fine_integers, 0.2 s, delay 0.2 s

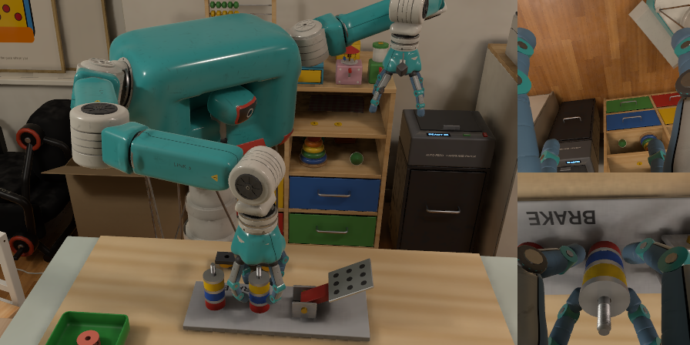R 608 -206 62, 0 0 -100, 99 12 0, 45, tips 0 -29 123, 30 0 123, 0 29 123, -29 0 123. L 353 322 182, 0 0 -100, 0 -100 0, 126, tips 0 73 123, 73 0 123, 0 -73 123, -73 0 123. Camera 1215 -562 684, -75 44 -50, 52 86 -2
60795,-20600,6211,20797,23532,-66,4533,0,-2925,12313,2953,0,12307,0,2948,12305,-2915,0,12310,35279,32199,18214,31416,0,-31,12610,0,7273,12312,7280,0,12308,0,-7278,12309,-7280,0,12308

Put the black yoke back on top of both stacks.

60827,-20612,10123,18521,25375,-81,5514,0,-3375,12314,3402,0,12307,0,3398,12305,-3415,0,12310,35274,32205,18213,31415,2,-29,12610,0,7273,12311,7281,0,12308,0,-7278,12309,-7279,0,12308
